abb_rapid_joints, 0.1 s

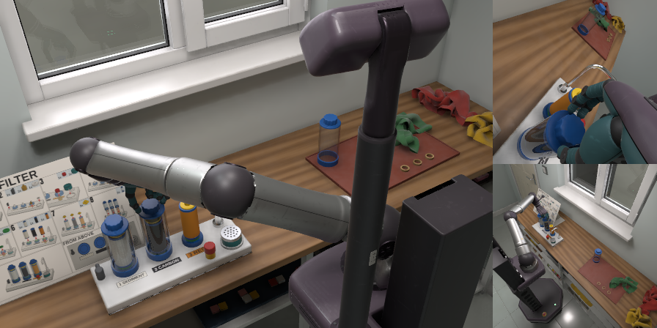R joints -73 60 -55 55 11 99 112, 475 358 1011, -1 -1 -100, 13 -99 1, 47, tips 14 15 124, 24 77 126, 5 78 126, -10 42 57, -22 42 51. Torso joints 666. Base. Camera -507 595 1868, 70 -37 -61, -49 -87 -4
MoveAbsJ [-73.2,59.8,-55.3,54.6,11.4,99.2,112.0], vmax, fine, tool0;
g_MoveTo 47.0;
Set_thumb [14.5,15.3,124.4];
Set_index [24.4,77.0,125.5];
Set_middle [5.3,77.6,125.6];
Set_ring [-10.2,42.4,56.8];
Set_little [-22.1,42.0,50.8];
Set_torso [666.4];
Set_base [0.0,0.0,0.0];

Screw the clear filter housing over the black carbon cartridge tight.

MoveAbsJ [-82.3,50.6,-54.4,72.2,2.2,74.3,91.8], vmax, fine, tool0;
g_MoveTo 56.1;
Set_thumb [14.5,11.0,124.3];
Set_index [23.4,82.0,125.5];
Set_middle [6.3,82.3,125.7];
Set_ring [-10.2,40.4,63.8];
Set_little [-21.1,39.0,55.8];
Set_base [0.0,-0.1,0.0];
